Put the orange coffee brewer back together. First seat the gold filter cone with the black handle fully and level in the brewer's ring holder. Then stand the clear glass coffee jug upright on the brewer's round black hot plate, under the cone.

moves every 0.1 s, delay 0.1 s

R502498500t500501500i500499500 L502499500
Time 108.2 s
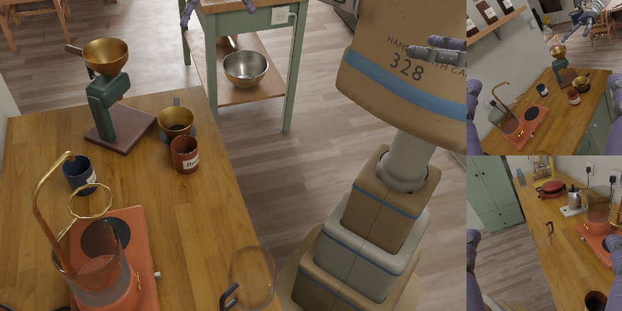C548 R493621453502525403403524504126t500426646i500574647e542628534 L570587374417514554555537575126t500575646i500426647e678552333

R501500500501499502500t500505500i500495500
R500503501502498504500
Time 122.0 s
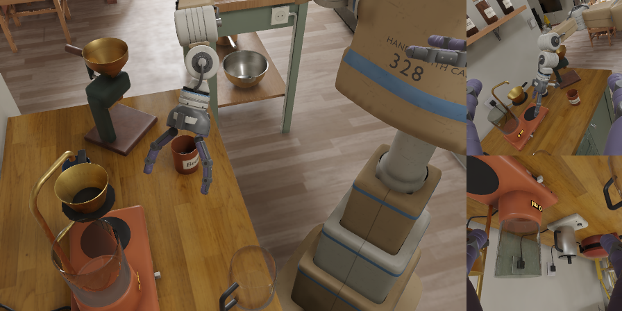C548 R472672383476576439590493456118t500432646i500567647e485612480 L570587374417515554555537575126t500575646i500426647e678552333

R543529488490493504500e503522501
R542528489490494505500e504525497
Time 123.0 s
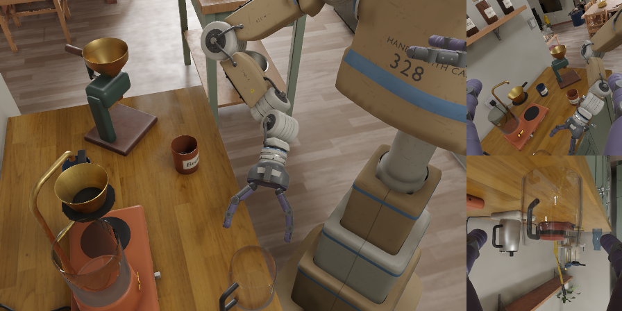C548 R516702371477548415596499473118t500432646i500567647e497649472 L570587374417515554555537575126t500575646i500426647e678552333

R507503499
hold
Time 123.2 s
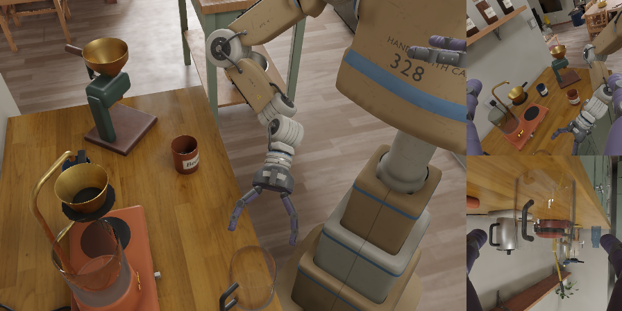C548 R518704370477546414596499473118t500432646i500567647e500653471 L570587374417514554555537575126t500575646i500426647e678552333

R501499500
R501499500e498499496
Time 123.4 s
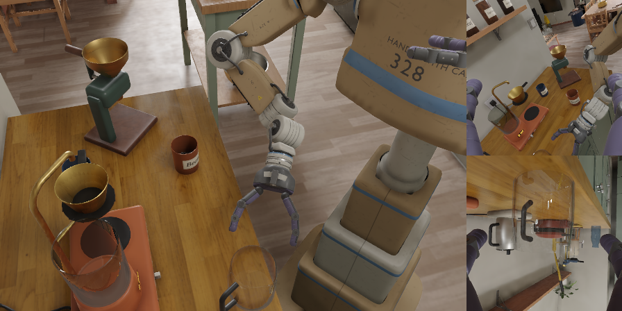C548 R518704370476546414596500473118t500432646i500567647e500654471 L570587374417514554555537575126t500575646i500426647e678552333

Re498498496
hold
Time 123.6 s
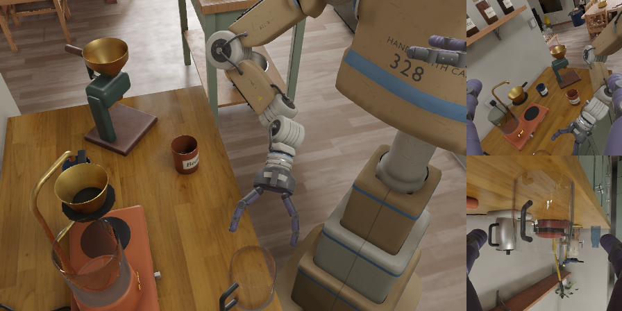C548 R518704370476546414596500473118t500432646i500567647e500654470 L570588374417514554555537575126t500575646i500426647e678552333

R501499500t500501500
R500501496t500505501i500493501
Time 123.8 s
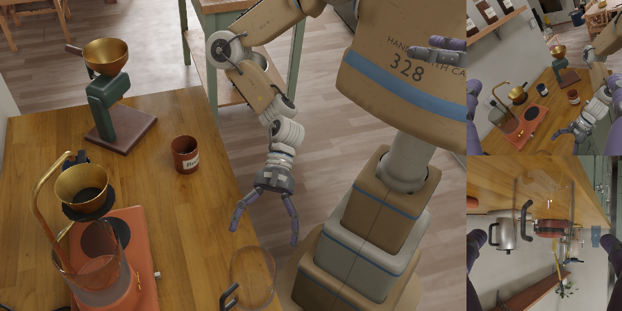C548 R518704370476546414596500473118t500432646i500567647e500653470 L570587373417514554555537575126t500575646i500426647e678552333

R498502491t500501500i500499500
R496504483t500505502i500492502
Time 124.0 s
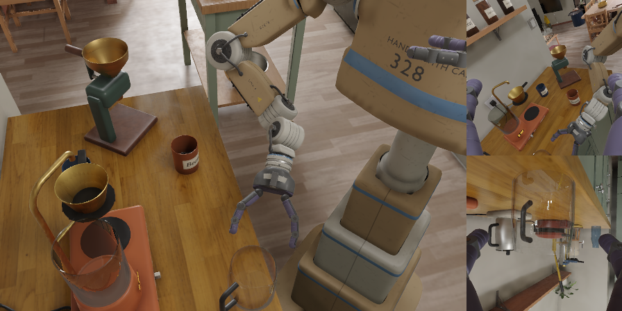C548 R518704368476546414596500473113t500435646i500564647e500653469 L570587374417514554555537575126t500575646i500426647e678552333

R494505477t500499499i500502499
R493506475t500499499
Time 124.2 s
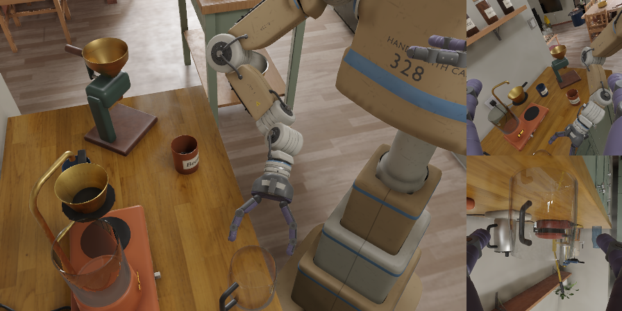C548 R517706364476546414596500473109t500436647i500562648e500654467 L570587374417514554555537575126t500575646i500426647e678552333

R493507474
R493507473t500499500
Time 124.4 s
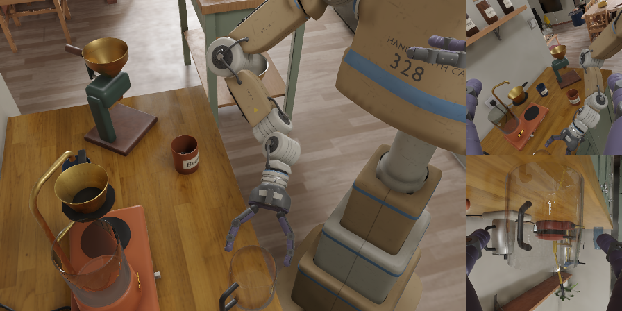C548 R515707358476546414596500473113t500435646i500565647e501654463 L570588373417514554555537575126t500575646i500426647e678552333

R494506475
R495504482
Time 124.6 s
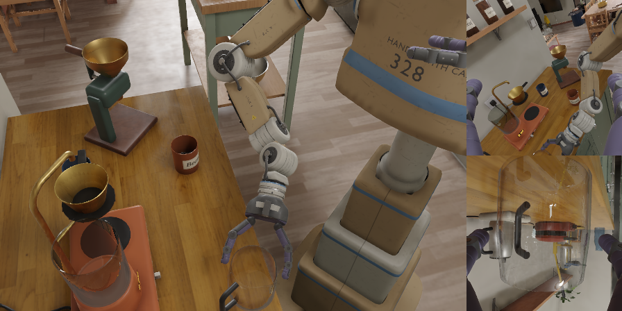C548 R513709352476545414596500473114t500434646i500566646e502655458 L570587373417514554555537575126t500575646i500426647e678552333

R497502489
R499500495
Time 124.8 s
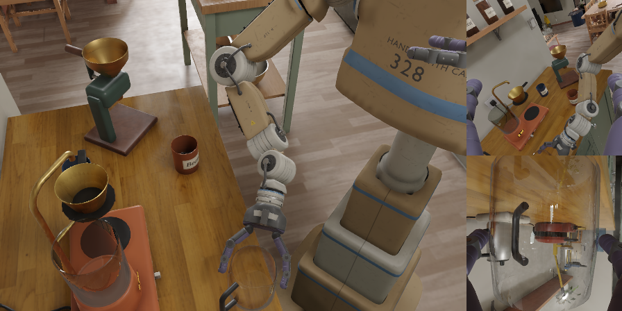C548 R512711348476546414596500473115t500434646i500566646e503655455 L570588373417514554555537575126t500575646i500426647e678552333

R500499499
hold
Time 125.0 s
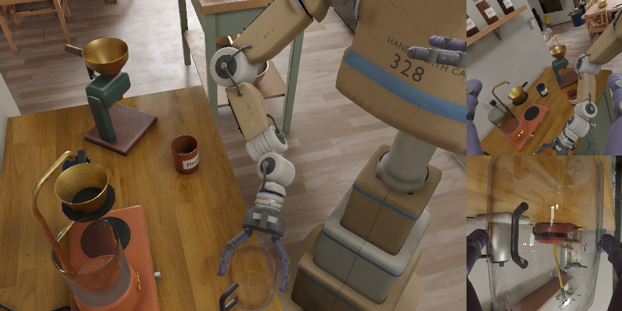C548 R512711347476546414596500473115t500434646i500566646e503656454 L570587373417514554555537575126t500575646i500426647e678552333

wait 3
R500499502
hold
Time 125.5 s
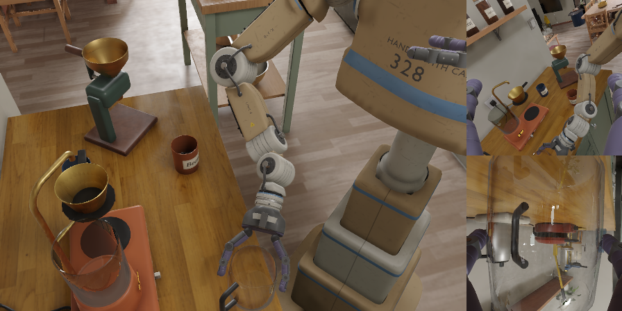C548 R512711347476546414596500473115t500434646i500566646e503656454 L570587373417514554555537575126t500575646i500426647e678552333

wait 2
Rt500513500i500488500
hold
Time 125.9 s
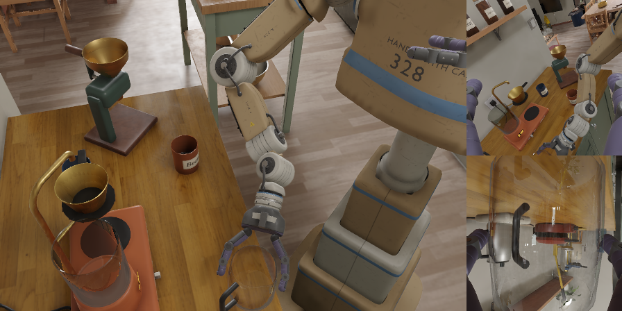C548 R511711348476546414596500473115t500434646i500566646e503656454 L570587373417514554555537575126t500575646i500426647e678552333

Ri500488500
Rt500501500i500499500
